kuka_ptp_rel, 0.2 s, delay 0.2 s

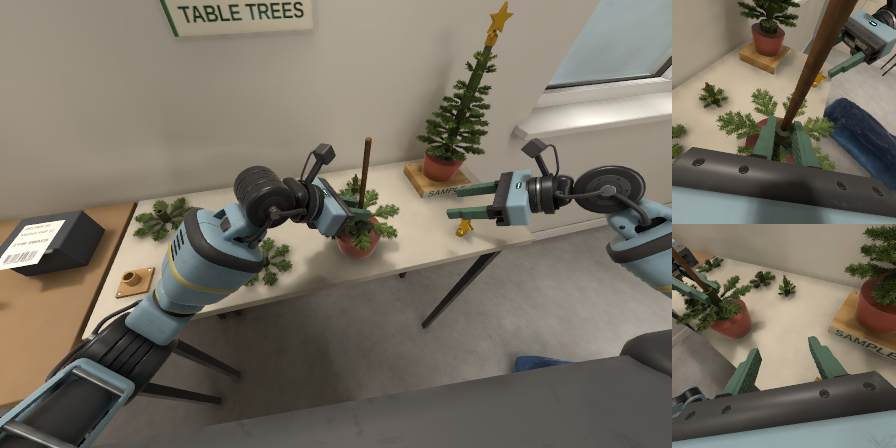R joints 41 64 -8 113 -86 55 -31, 524 -321 913, 53 63 -57, 77 -64 0, 66. L joints 74 9 -46 104 -129 68 -6, 524 -105 923, 30 -78 -55, -93 -36 0, 22. Torso joints 374. Base. Head -8 50. Camera 202 -11 1272, 64 -9 -77, -14 -99 0

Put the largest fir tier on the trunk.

R: PTP_REL {A1 -0.03, A2 0.03, A3 0.03, A4 0.05, A5 0.00, A6 -0.02, A7 0.03}
L: PTP_REL {A1 0.02, A2 0.06, A3 -0.14, A4 0.22, A5 -0.36, A6 0.03, A7 0.00}
L: GRIP(40.1)
